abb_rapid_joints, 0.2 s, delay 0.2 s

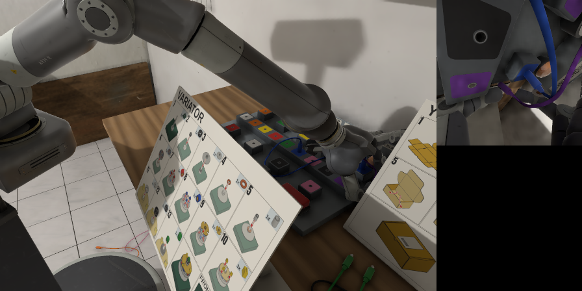R joints 77 58 22 75 -54 10 -13, 466 -758 903, 40 -58 -71, 86 -4 51, 21, tips 0 -23 158, 30 124 157, 0 21 160, -30 124 157. Torso joints 754. Base. Camera -184 -755 1384, 69 47 -56, 54 -84 -4
MoveAbsJ [76.7,57.7,21.5,74.9,-54.3,9.5,-13.1], vmax, fine, tool0;
g_MoveTo 21.4;
Set_thumb [0.0,-23.5,158.1];
Set_index [30.3,124.5,157.0];
Set_middle [0.0,21.2,160.2];
Set_ring [-30.3,124.5,157.2];
Set_torso [754.0];
Set_base [0.0,0.0,0.0];

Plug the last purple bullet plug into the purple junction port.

MoveAbsJ [76.6,57.6,21.3,74.9,-54.3,9.4,-12.9], vmax, fine, tool0;
g_MoveTo 7.9;
Set_thumb [0.0,-16.7,158.2];
Set_middle [0.0,13.1,160.3];
Set_ring [-30.3,124.7,157.2];
